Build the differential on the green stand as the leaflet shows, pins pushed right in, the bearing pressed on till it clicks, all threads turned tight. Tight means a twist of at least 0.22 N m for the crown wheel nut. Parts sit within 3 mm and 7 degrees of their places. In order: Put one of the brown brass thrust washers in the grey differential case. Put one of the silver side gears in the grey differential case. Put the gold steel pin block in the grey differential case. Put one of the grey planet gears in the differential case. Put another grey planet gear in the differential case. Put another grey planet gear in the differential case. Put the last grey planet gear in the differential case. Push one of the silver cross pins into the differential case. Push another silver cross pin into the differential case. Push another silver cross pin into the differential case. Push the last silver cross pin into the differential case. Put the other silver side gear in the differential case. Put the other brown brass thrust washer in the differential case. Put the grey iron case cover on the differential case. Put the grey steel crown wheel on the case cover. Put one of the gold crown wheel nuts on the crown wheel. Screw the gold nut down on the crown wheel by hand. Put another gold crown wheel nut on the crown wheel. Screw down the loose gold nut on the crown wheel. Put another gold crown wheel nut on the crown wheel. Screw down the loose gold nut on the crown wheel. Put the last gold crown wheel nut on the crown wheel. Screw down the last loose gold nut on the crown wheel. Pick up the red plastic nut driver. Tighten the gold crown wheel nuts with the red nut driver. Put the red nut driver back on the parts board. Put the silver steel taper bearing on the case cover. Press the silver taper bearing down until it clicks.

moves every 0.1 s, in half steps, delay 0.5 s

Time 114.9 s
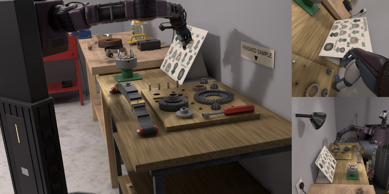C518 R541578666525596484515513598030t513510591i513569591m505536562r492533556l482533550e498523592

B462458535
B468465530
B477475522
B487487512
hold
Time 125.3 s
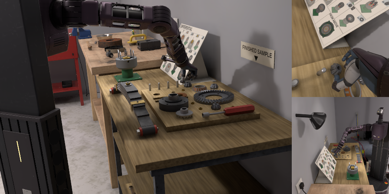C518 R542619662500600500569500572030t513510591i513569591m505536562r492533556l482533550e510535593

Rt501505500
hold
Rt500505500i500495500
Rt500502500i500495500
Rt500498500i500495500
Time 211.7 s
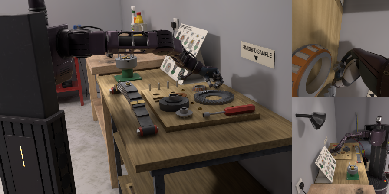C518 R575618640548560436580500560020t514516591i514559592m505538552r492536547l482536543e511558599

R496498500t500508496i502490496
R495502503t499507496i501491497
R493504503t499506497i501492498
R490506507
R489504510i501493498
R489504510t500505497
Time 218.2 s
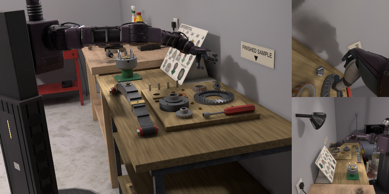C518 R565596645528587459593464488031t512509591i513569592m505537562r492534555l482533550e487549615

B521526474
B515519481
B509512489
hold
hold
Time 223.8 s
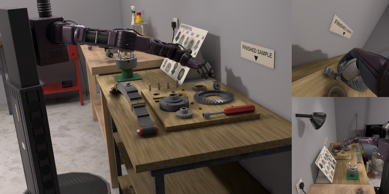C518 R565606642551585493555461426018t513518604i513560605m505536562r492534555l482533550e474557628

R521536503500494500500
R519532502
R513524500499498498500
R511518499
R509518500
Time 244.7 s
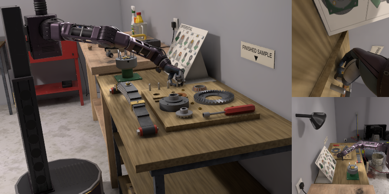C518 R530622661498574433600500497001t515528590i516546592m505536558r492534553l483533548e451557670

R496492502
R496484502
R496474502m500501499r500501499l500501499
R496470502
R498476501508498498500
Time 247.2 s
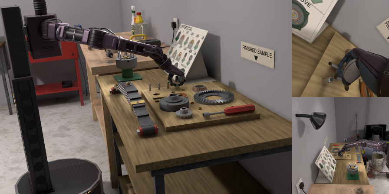C518 R530621654500600500600500498002t515528590i515546592m505538553r491535547l482536543e442558655

Rt500498500
Rt500502500i499503500m500499504r500500503l500498502
Rt500503500i500502500m500498506r500499503l501497503
Rm500498506r500499506l500499503
Rm500500505l500499502
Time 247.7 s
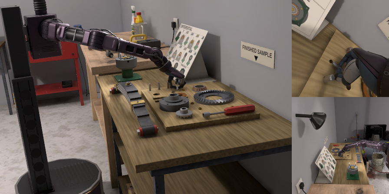C518 R530623654500600500600500498005t515525590i515548592m505538553r491535547l482536543e442559655

Rm500500502
Rm500500502r500500502l500500501
Rm500500502r500500502l501500501
R499500503l501500501
Rt500504500i501495500l501500503
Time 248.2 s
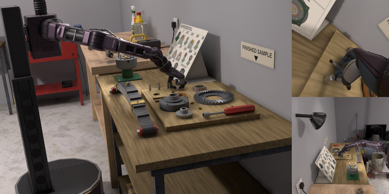C518 R530623654500600500600500498005t515526590i515552592m505536558r491534550l482533545e442559655

hold
R496498502t500504500i500495500
Rt500499500i500499499
Rt500502498i500497497m500500499r500500499
Rt501505497i501495496m500500497r500500497l500500498
R496490502t501507497i501494497
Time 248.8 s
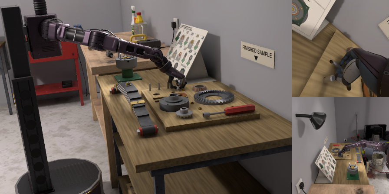C518 R530623654500600500600500498002t515528590i516550592m505536562r491534555l482533548e443559655

R496474502m500500497
R496458502m500500497r500500498l501500498
R495452504i501494497r500500498
R495450504501500502500t500506497m500500497r500500498l501501498
R494450505r500500498l500500498
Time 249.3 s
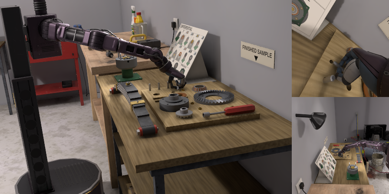C518 R530623654500600500600500498000t515529590i516547591m505536560r491534554l482533549e442559655

R493442508
R490428511m500500498r500501498l500500498
R488410517500498500500
R484394519e487454486
R479388526499498503500t501506497m500501499r500501498l500501499
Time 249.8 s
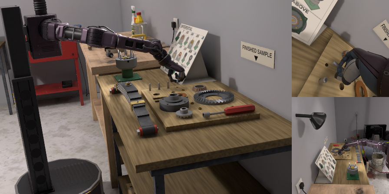C518 R530613654500600500600500498000t515530590i515547591m505537556r491534551l483534546e441553652

R474386533499498503500
R463406549500496504500
R449434569501494506500
R437462586501492506500
R430484594499492507500
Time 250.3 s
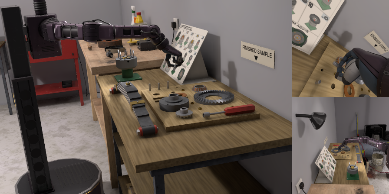C518 R527591658500600500600500499000t514530590i515547591m505537554r492535549l482534544e437543647

R429496596499492507500
R428500599502492508500e497492499
R430502598502490508500
R429500601502490508500e511484514
R429502601500490509500e514474520
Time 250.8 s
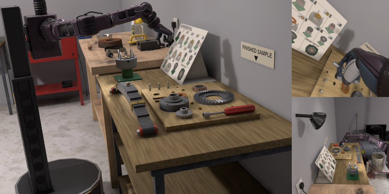C518 R515573673496600500600504503000t515530590i515547591m505537553r492536547l482535543e433540644

R429502601500492509500e515456526
R428500599502492508500e514444533
R427498597502492508500e515442541
R427500597500492509500e519446549
R429504596500492509500e523452558
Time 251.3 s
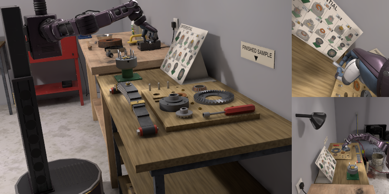C518 R497573698490600499599510511000t515530590i515547591m505537553r492536547l482535543e434536646

R433514592501492506500e524464559
R439526585501492506500
R450532566501494506500
R464530546502496504500
R479522526501496502500
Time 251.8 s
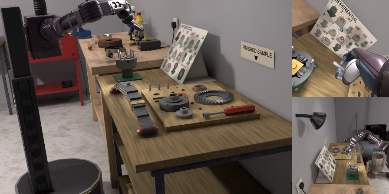C518 R478573723484599497597516518000t515530590i515547591m505537553r492536547l482535543e439522658

R490510511
hold
hold
hold
hold
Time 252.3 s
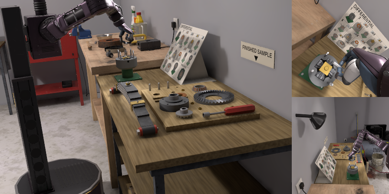C518 R466580740480598497595520523000t515530590i515547591m505537553r492536547l482535543e445519669

hold
R498500501
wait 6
R494500520500502500500
R489502541497504499500
R482504569495504498500e512468581
R479504586495506498500e507458603
R476508598495506498500e505468617
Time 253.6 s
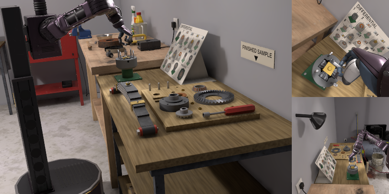C518 R465581740479598497595521524000t515530590i515547591m505537553r492536547l482535543e445519670

R476520594495506498500
R483546566
R490568534499502498500
R497572508
R500564496
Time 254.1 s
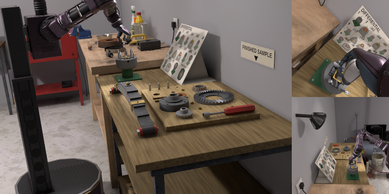C518 R461582758480598494596521518000t515530590i515547591m505537553r492536547l482535543e447513691

R499548489e510524502
R498534487e505514497
R498518492500500500500
hold
hold
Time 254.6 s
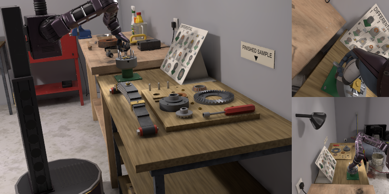C518 R460597766481598492597520516000t515530590i515547591m505537553r492536547l482535543e451520704

hold
hold
hold
R498500501
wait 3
R498498496504500500500
R498500492510498502500
R498500492
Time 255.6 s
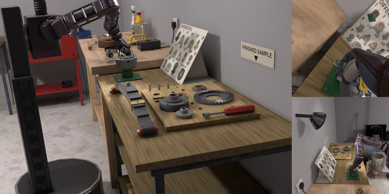C518 R460602764480598492596521516000t515530590i515547591m505537553r492536547l482535543e452522704

R498500492
R499498494502500499500
R500498496
R498498496500500500500
hold
R498500501
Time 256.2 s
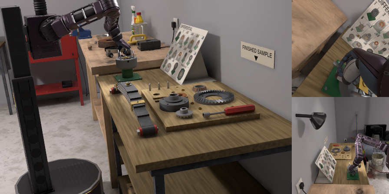C518 R460603763479598497596521518000t515530590i515547591m505537553r492536547l482535543e452523700

hold
hold
hold
hold
hold
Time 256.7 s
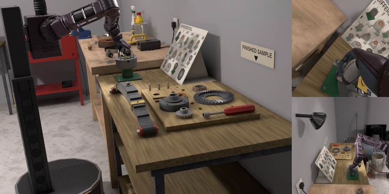C518 R460603762480598497596520518000t515530590i515547591m505537553r492536547l482535543e452523698

R499498498491498500500
R500498496481496498500
R500498496475494494500
R502498495473494495500
R499500494476494496500
R499500494480496494500t501505497i501496498
R498498496488496497500t500502499i500498499
R497498499495498498500t500499500i500501500
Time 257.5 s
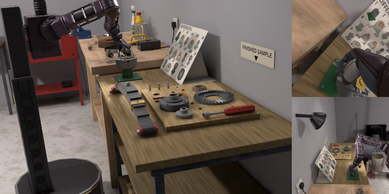C518 R461603761482597486596521518000t515530590i515547591m505537553r492536547l482535543e452522703

Rt500497500i500503500
Rt500495500i500505500
hold
Ri499504500m500499503r500500501l500500501
Rm500500505r500499503l500499503
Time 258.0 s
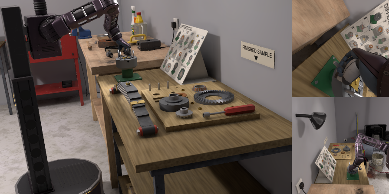C518 R461603759485595472596521519000t515530590i515548592m505537553r492536547l482535543e451521708

Rm500500505r500497504l501498504
Rm500500505r500499505l501499504
Rm500500504l500500503
Rm500500504r500500502l500500503
Rt500500501m500500502r500500502
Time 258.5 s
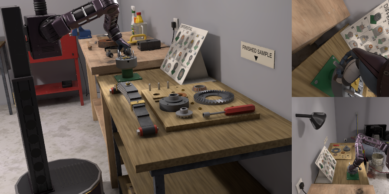C518 R461603759485595472596520519008t515525590i515553592m505537556r492535548l482534544e451521708

R497498504497500499500e496492511
R494500512488498499500r500500502e486484540
R492502524480496496500e477482569
R489504532483496497500e480492565
R490502534
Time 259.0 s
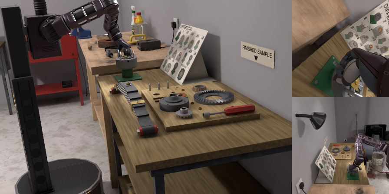C518 R461603759485595472596520519008t515525590i515554592m505537562r492534553l482533549e451521708

R489502528
R487500524
R484498517
R479496508
R480496501
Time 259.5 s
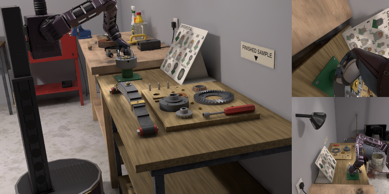C518 R460603763487592462596521518008t515525591i515554592m505537562r492534555l482533550e447518719

R484496494
R492496488
R498496483
R504498480
R503498479
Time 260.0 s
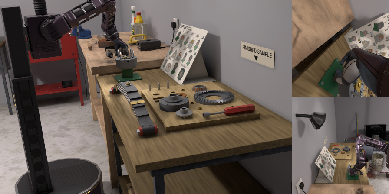C518 R456603767487592462596521518008t515525591i515554592m505537562r492534555l482533550e446519724

R503496479
R503496479
R503498479
R502498481
R501498484
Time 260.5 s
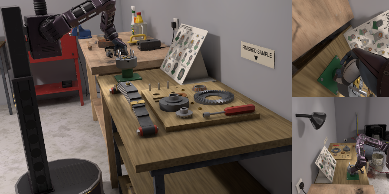C518 R456602763487592462596521518008t515525591i515554592m505537562r492534555l482533550e447517720

R501498488
hold
hold
R498500501
hold
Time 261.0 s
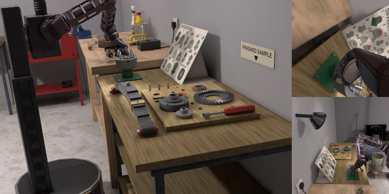C518 R457602758487592462596521519008t515525591i515554592m505537562r492534555l482533550e448516715

hold
R494498512e494496514
R492496524m500500501
R491482528
R493468523
R494464514
R494470510
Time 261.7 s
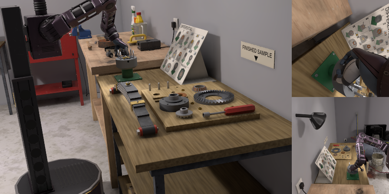C518 R457602757487592462596521518008t515525591i515554592m505537562r492534555l482533550e447516715

R496484506
hold
hold
R498498501
R498496501t500498500i500502500
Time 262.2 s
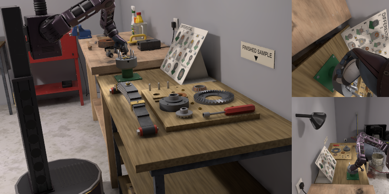C518 R456596762487592462596521518008t515525591i515554592m505537563r492534555l482533550e445513718

R498480501
R498462501e483466497
R500438500e470446492
R503422496499500498500e469446482
R516418483496498497500e468448471
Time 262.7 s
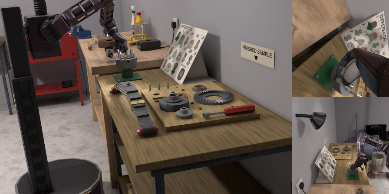C518 R456595763487592462596521518008t515525591i515554592m505537563r492534555l482533550e445513718

R533426467493496495500e467448467
R553450448491492491500e475460461
R567474437490490489500e494482454
R577492430488490488500e508500452
R579500429487490486500e512508452
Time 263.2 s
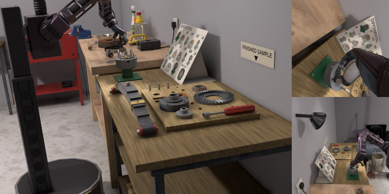C518 R457579761489591461596520519011t515523591i515556592m505537563r492534555l482533550e439501714

R577502430487490486500e511512455
R575500431487490486500
R574498429487490486500e521528441
R574500429487490486500e523534438
R578502427489490487500e522542436
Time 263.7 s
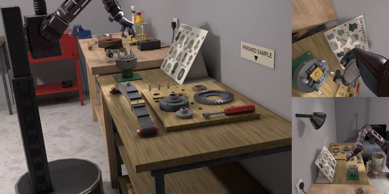C518 R476572745500588453596513525011t515523591i515556592m505537563r492534555l482533550e437497702

R577506430489490487500e521548437
R571520435489490487500e525564437
R564538438488490488500e526574443
R552558451490492489500e525574459
R536568465494494492500e522572472
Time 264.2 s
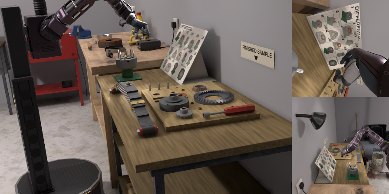C518 R496573726514582444594506532011t515523591i515556592m505537563r492534555l482533550e442504688

R520560482e517562481
R510542489498498496500e511548486
R503520496e505526491
hold
R496498502
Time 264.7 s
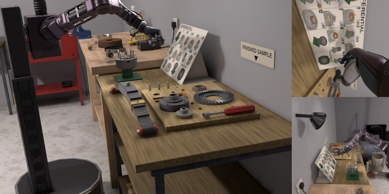C518 R512582712525575439592501539011t515523591i515556592m505537563r492534555l482533550e447518677

hold
hold
hold
B497496495
B490486482
B480474465
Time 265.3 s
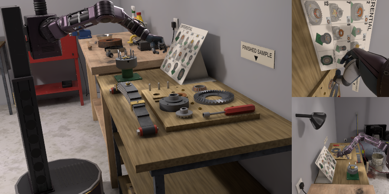C518 R514589710527574439592500540011t515523591i515556592m505537563r492534555l482533550e450528674

B473465453
B470463450
B475468457
B484480473
hold
hold
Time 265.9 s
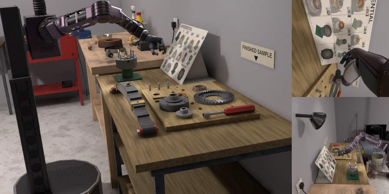C518 R511589691523574437594500534011t515523591i515556592m505537563r492534555l482533550e442528654

hold
hold
hold
hold
hold
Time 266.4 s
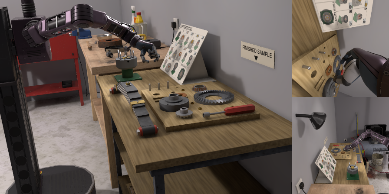C518 R501589658516575435597499524011t515523591i515556592m505537563r492534555l482533550e432528635

hold
hold
hold
R509512500
R522526500e512530507
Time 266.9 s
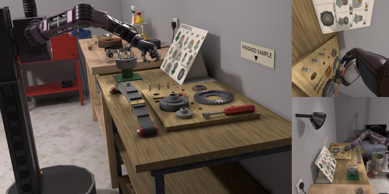C518 R502589660516574435597500524011t515523591i515556592m505537563r492534555l482533550e432528635

R539544499e520550515
R551560495e523564520
R556566496e524560531
R552562497e523552538
R539546499
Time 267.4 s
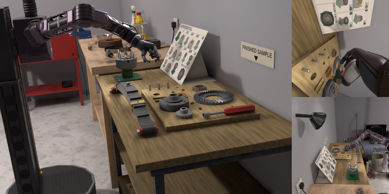C518 R503591660516574435597500524011t515523591i515556592m505537563r492534555l482533550e433531636

R527530500
R512514501
hold
hold
R498498501
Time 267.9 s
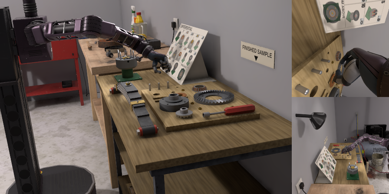C518 R516606659515574435597500523011t515523591i515556592m505537563r492534555l482533550e439544644

hold
hold
hold
hold
hold
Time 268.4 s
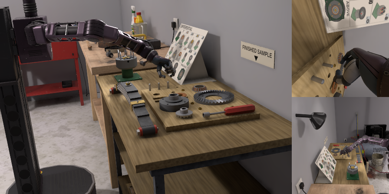C518 R519609659516574435597500524011t515523591i515556592m505537563r492534555l482533550e440546646

hold
R498514501
R497528499
R497534499
R498530501e502530504
R496528502e501530502
R496526500e501528502
R498524501500500500500e501520506
R498522501
